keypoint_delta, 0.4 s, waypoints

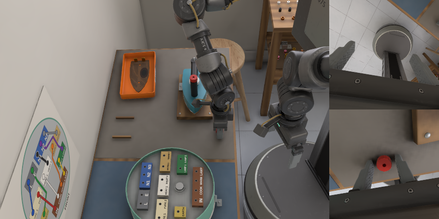R 90 1153 806, 0 100 0, 8 0 100, 43. L 226 878 554, 0 100 0, -27 0 96, 110. Base. Camera 1930, -8 78 62, 100 10 0

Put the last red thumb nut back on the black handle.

R499500501503499530498500468 L500500500 B500500500
